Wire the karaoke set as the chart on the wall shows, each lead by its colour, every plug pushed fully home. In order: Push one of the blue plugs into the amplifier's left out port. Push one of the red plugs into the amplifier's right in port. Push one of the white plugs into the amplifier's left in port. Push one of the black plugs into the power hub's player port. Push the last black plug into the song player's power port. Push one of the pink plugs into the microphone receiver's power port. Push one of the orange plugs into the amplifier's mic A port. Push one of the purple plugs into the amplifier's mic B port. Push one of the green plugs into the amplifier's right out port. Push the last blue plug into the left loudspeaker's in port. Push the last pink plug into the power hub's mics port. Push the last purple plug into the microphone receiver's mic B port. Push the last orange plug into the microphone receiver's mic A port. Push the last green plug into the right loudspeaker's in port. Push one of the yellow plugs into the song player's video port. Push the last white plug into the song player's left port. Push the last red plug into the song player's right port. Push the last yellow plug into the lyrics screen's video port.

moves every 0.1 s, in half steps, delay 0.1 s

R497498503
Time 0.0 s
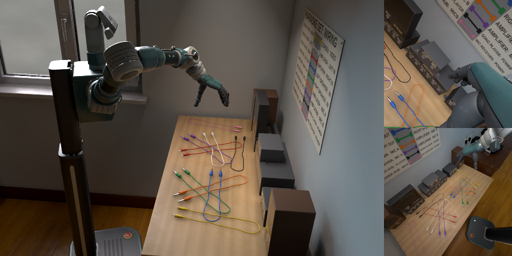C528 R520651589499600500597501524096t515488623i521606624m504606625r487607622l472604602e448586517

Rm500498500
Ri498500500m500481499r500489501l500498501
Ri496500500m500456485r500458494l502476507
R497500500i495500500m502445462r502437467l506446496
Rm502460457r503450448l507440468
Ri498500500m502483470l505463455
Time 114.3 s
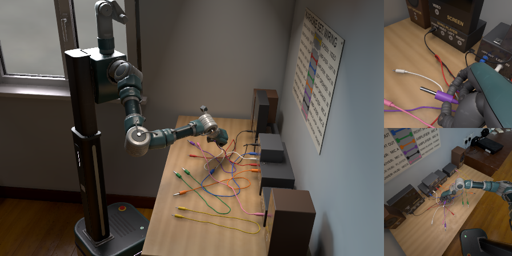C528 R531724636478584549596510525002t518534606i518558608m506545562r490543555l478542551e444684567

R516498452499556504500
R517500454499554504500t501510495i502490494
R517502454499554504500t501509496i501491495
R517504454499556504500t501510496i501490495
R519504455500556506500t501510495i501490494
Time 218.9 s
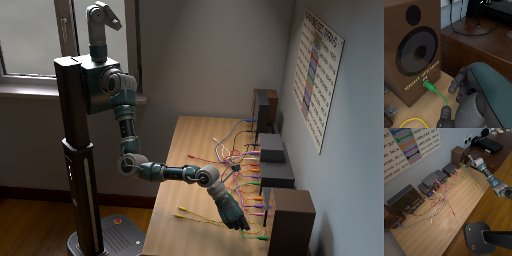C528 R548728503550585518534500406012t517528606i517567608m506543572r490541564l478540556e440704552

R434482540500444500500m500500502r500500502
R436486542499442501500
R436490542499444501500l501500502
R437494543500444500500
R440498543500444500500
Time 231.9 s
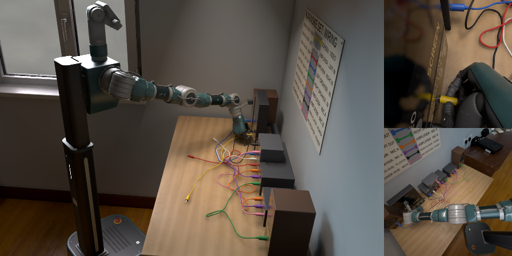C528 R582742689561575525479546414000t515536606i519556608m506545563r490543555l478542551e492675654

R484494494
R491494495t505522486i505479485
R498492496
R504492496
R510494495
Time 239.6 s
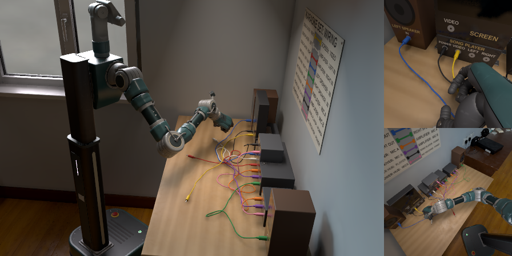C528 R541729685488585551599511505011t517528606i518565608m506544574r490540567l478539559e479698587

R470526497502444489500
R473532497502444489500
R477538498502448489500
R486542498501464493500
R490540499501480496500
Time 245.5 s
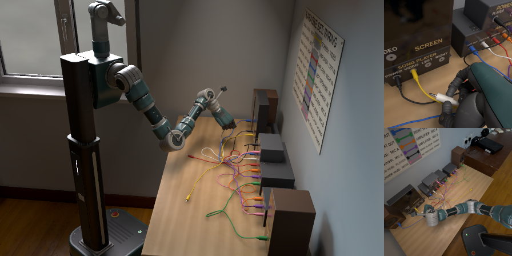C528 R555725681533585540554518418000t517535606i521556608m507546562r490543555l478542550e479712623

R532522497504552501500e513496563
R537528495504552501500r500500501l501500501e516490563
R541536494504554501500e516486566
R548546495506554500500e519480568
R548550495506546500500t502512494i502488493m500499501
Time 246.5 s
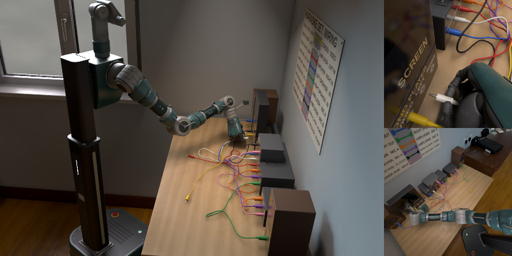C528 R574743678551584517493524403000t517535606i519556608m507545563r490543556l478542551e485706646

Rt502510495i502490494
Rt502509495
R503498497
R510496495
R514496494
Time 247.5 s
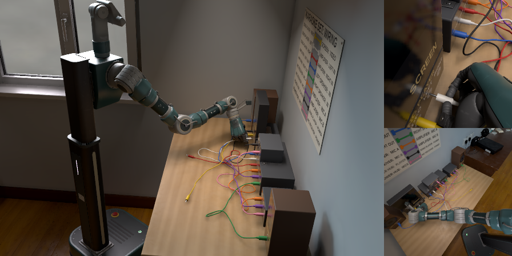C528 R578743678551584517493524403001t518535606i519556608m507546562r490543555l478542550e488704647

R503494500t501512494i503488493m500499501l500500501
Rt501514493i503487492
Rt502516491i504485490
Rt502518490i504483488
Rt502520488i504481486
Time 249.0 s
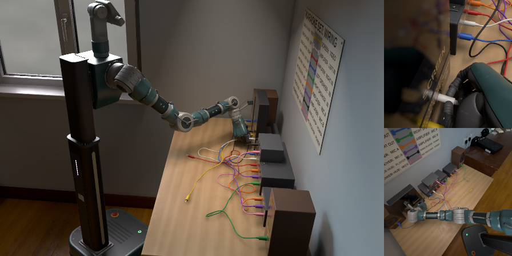C528 R582742677556581515492524403000t516536605i518557608m507545563r490543555l477542551e489702648

hold
R503496500t503512493i503487492
R496498499t500502499i500497499
Rt500499500i500501500
R494496500t500499500i500502500
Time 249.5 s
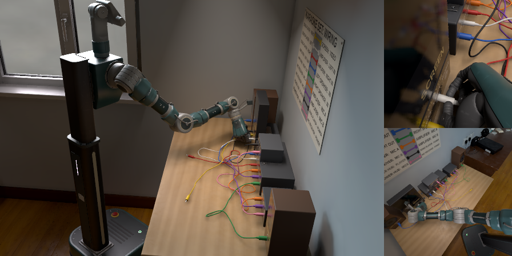C528 R582742677557581516492524403001t516535605i518557609m507545563r490543555l477542551e488703647

R489486501t500498500i500502500
R477472498500496500500t500497500i500502500
R460456491497478500500t500493501i499507499m500499503r500498502l501499502
R445448483497458500500t501496500m500499507r500499503l500499502e473534419
R437454478494448500500t501498500m500498507r500498507l501498505e471532398
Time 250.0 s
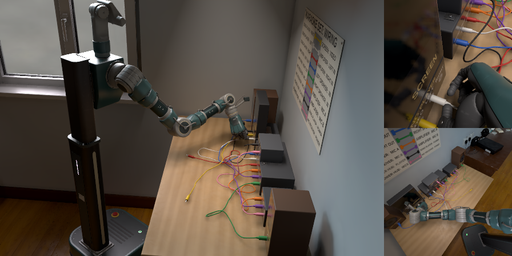C528 R574734676553581523507523403010t516529606i518564608m507544566r490542557l478541552e484708638

R436464475494444500500t501500500i500501500m500500506r500500505l500499503
R439474475494444500500m500500504r500499503l501499505
R441476473496444499500m500501503r500500502l501499504
R439482472494444497500r500500502
R439484472494444497500r500500502e466486388
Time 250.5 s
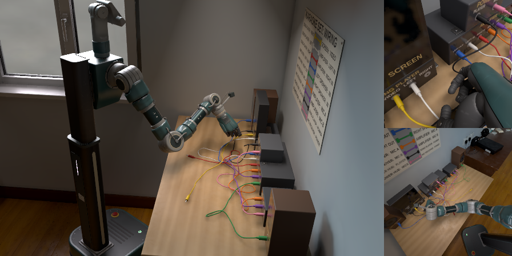C528 R558727669537583542553518417011t517529606i518566608m507544573r490541564l479539559e476712611

R440488471494444497500m500500501r500500502e466476388
R442490472496444499500e462470393
R442494472497444497500e458466397
R442496472496444496500e454458402
R440498471496444496500e451454408
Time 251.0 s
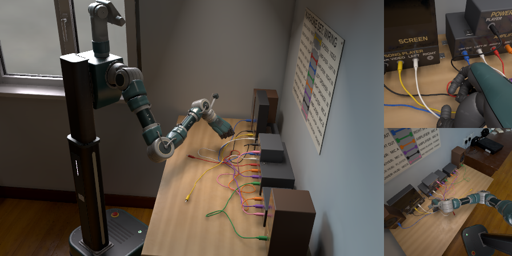C528 R542726662515584552587514453011t517529606i518566608m507544574r490541565l479539559e466704583

R442498472498444496500e452448413
R443502470498444496500r500499501
R446504470498444496500
R445506472498444496500
R445510472500444494500
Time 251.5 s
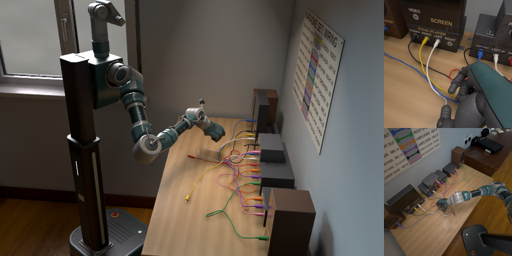C528 R527726654491585552599510502011t517529606i518566608m507544574r490540566l479539559e455689563

R446512473500444494500e472442456
R449514473500444494500e470466473
R451516474500444494500e470488486
R452520476500444494500e469508496
R453524477501444496500e474526508
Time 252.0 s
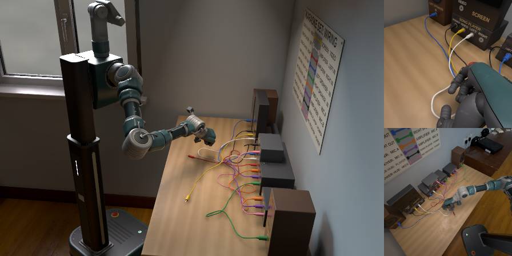C528 R513730646471586542587505550011t517529606i518566608m507544574r490540566l479539559e447681557

R455524478503444494500e482526511
R458530481504444496500
R462538482503446497500
R474542487501460496500
R484540494500476497500
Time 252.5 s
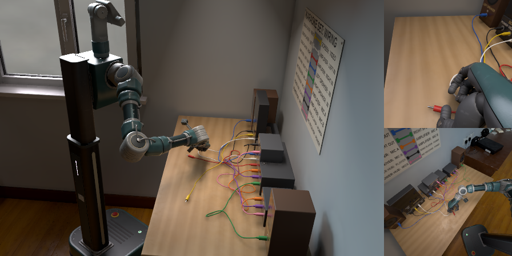C528 R503739640458586528556500583011t517529606i518566608m507544574r490540566l479539559e446685559

R491526498
hold
R497500500500500500500
hold
R499500501
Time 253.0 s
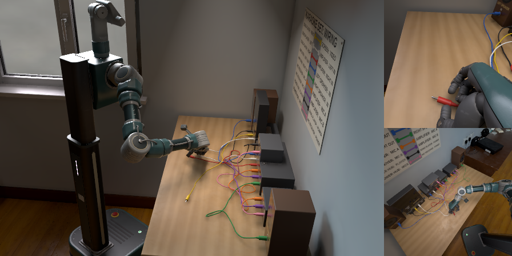C528 R502742640457586526552500585011t517529606i518566608m507544574r490540566l479539559e446686559

hold
hold
R500500503
hold
R500500503
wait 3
R500512506
R502526510500498500500
R502532510
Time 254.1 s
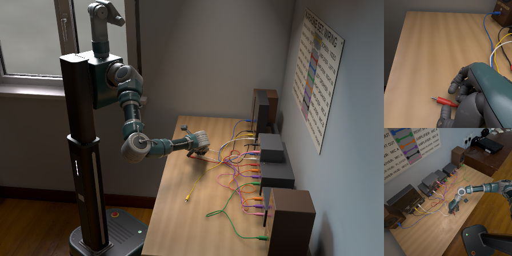C528 R502744640457586526552500585011t517529606i518566608m507544574r490540566l479539559e447688561

R502530507
R500526503
R499520501
hold
R497506500t500500501
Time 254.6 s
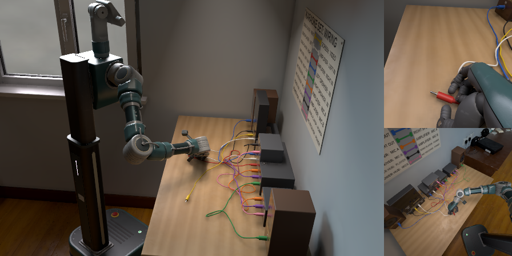C528 R503750642457586526551500586010t518529606i518565608m507544574r490540566l479539559e448690563

hold
hold
R497502500t500501501i500499500
R497500500t499504501i500495501
Ri500495500
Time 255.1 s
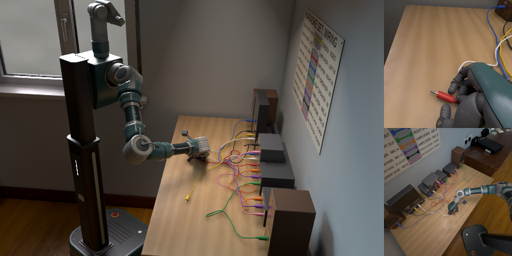C528 R503750641457587526551500586009t518530606i518565608m507544574r490540566l479539559e448690562

R497500503t499504500i500495500
Rt500502500i501495500
Rt500502500i501495500
Rt500502500i501495500
Rt500502499i500496498r500500499
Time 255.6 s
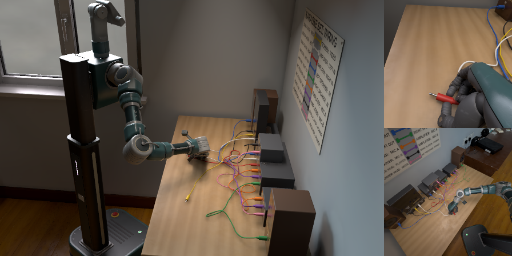C528 R503750641457586526551500586002t518534606i519558608m507544574r490540566l479539559e448690562

R497498500t501512494i502488493m500500497r500500498l500500498
R499490501t502519489i504482488r500500497l501500497
R500474503500502500500t502514493i503486492m500500497r500500497
R507444507499518501500t501510495i502491495m500500497r500500497l501501497
R518420510497534503500m500500497r500500497
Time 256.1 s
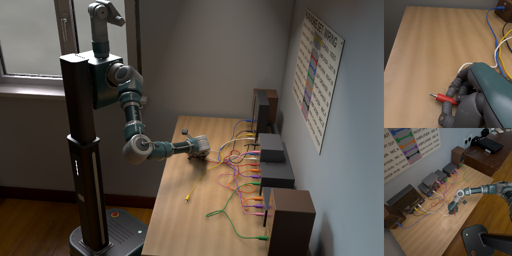C528 R503747642457586526553500585000t518535606i519555608m507544571r490540563l479539556e447688561

R523422513497548503500m500500497r500500497l500500498
R528438517497554503500t501512494i501489493m500500497r500500497l500500498e472508501
R532454518497558503500t502514492i502487491m500500497l500500498e474526514
R535462521496558504500t502516490i500485490m500500497r500501498l500501498e488528516
R538468521497558506500t504518488i499484489m500500497r500501498e498530520
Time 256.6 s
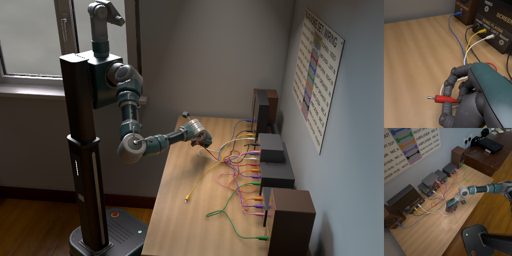C528 R511730646471587540585504553000t516535606i521555608m507544566r490540559l479540553e442689561

R539474522500558506500t504520487i503482487m500501498l500501499e503540530
R539480522499558504500i504481487m500501498r500501499l500501499e509550541
R539484522499558504500
R542486522500558506500r499501499
R544490523500558506500
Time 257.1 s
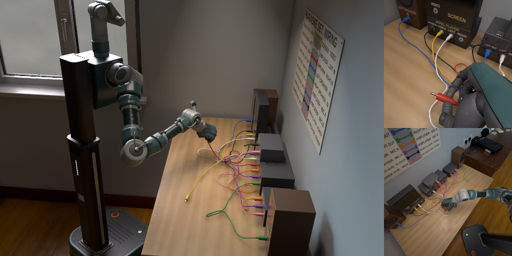C528 R522724652490586550600509503000t517536606i519555608m507545563r490541557l478541551e445702572

R544494523500558506500
R545496525500558506500r500502499
R547500523502558504500
R547502523502558504500
R547506523502556504500e548528584
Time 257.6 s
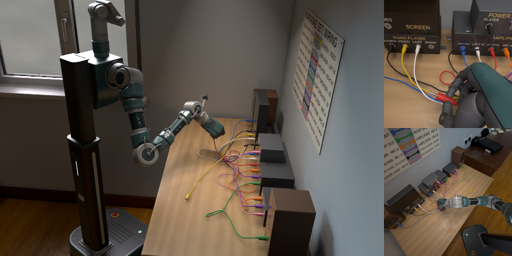C528 R535724658513585550587514453000t517536606i519555608m507545562r490543556l478542551e455714592

R548508522502556504500e550520585
R549512520502558504500t503518489i504482488e546516590
R551514521504558504500t503519488i504482487e542512594
R551518521506558503500t503520487i504481486e539506594
R552520520504558501500e537498593
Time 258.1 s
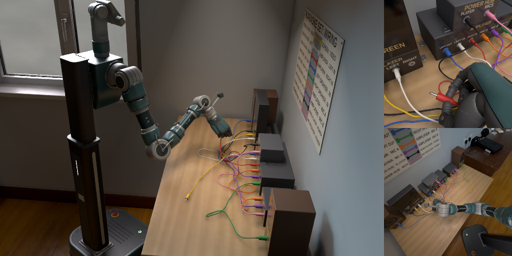C528 R550727663534585541552519417000t517536606i519555608m507545562r490543556l478542551e466718616

R555526520504556501500i504481486e539492591
R558532520504556501500e540484590
R562542515504556501500
R562548512504554501500
R553548507503536500500
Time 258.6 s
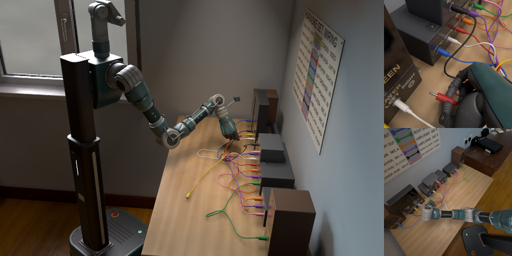C528 R566736667549584522504523403000t517536606i519555608m507545562r490543556l478542551e477713640

R538540502501516499500t503521487i504480486
R520524496
R506506497
Rt503520488i504481487
Rt502515491i503484490m500501499l500501499
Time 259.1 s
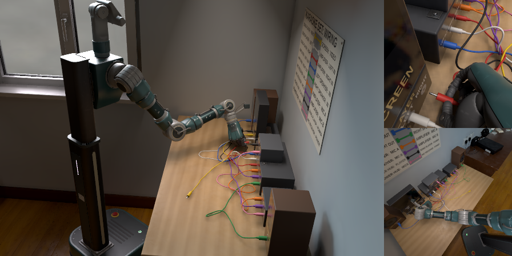C528 R574743667551584517492524403000t517536606i519555608m507545562r490543556l478542551e480711644

Rt501511494i502488493r500501499
Rt501510495i502489494
hold
R496496499m500499501
hold
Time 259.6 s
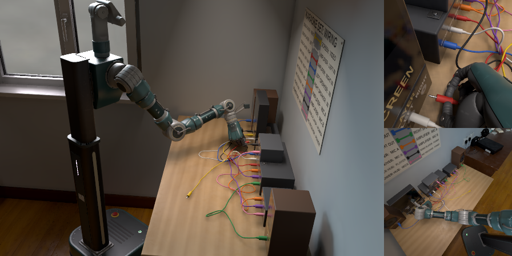C528 R574743668551584517493524403000t516535607i521555608m507546562r490544555l478543550e479711644

hold
hold
hold
hold
R501502499500512500500
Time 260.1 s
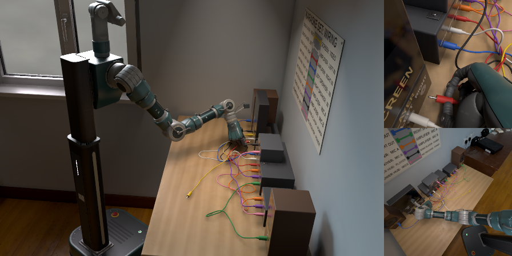C528 R573743667551584517493524403000t516535607i521555608m507545563r490544555l478543550e479711644

R504506498500522503500
R506508500500528503500
R504506498499526501500
R500502500500518500500
hold
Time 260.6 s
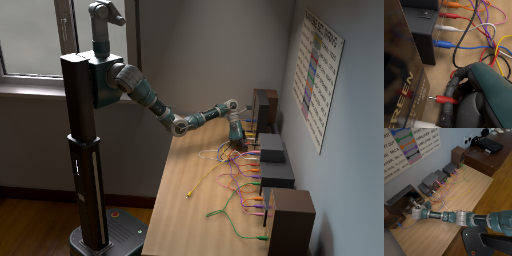C528 R575745667552585507474523406000t516535607i521555608m507545563r490544555l478543550e483706650

R497498500
hold
hold
R499498501499506499500
R501496501499512499500
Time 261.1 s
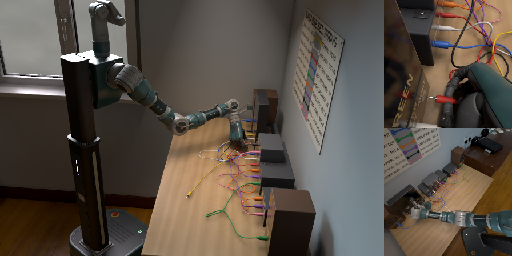C528 R575745667553585505471524407000t516535607i521555608m507545563r490544555l478543550e484706651

R503496503499510499500
R506496500
R506496497500502500500
R506494497
R504488498
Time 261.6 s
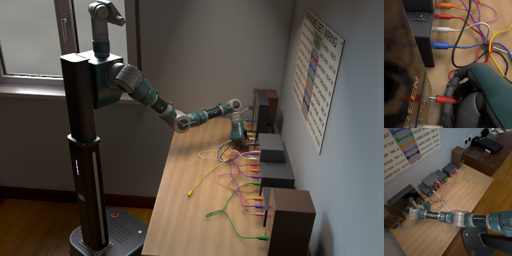C528 R577744666553585502467523409000t516535607i521555608m507545563r490544555l478543550e486703653

R501486499
R501488499t504513492i501487492r500499501l501499501
Rt504515491i501485491
Rt505518490i503483489
Rt505520488i504482487
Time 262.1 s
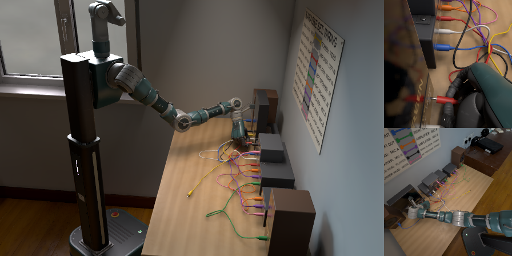C528 R578743667553585502467523409000t515535607i519555609m507545563r490543556l478542551e486703653

Rt506523485i505479484
R500494497500500497500
R501492496498502496500
R506490497498502493500
R510492498498502490500
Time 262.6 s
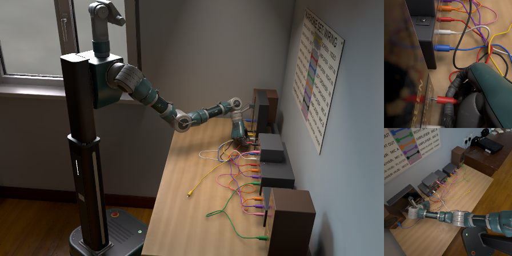C528 R578742666555584501467523409000t514535607i519555609m507545563r490543556l478542551e486703653

R515492498495502488500
R518492498495504488500
R521492497496504486500
R525492496496502486500
R522492496
